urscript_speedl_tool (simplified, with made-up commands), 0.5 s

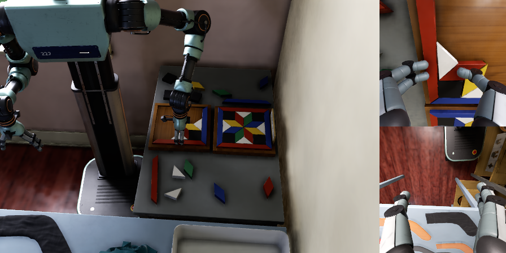R -685 1232 970, 0 100 0, 100 0 3, 126, tips 0 -75 146, 12 74 147, -12 74 147. L -53 1362 1122, -1 100 0, 11 0 99, 49, tips 0 34 130, 12 -32 130, -12 -32 130. Base. Camera 1402, -1 75 66, 100 1 0

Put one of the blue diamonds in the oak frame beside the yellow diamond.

right: speedl(in_tool([-0.001, 0.001, 0.000, 0.00, 0.00, 0.00]), a=5)
right: rq_move(0)
right: set_thumb([0.000, 0.000, 0.000])
right: set_index([0.000, 0.000, 0.000])
right: set_middle([0.000, 0.000, 0.000])
left: speedl(in_tool([-0.147, -0.190, -0.009, -0.01, -0.01, 0.79]), a=5)
left: rq_move(157)
left: set_thumb([0.000, 0.000, 0.000])
left: set_index([0.000, 0.003, 0.000])
left: set_middle([0.000, 0.002, 0.000])
set_base([0.000, 0.000, 0.000])
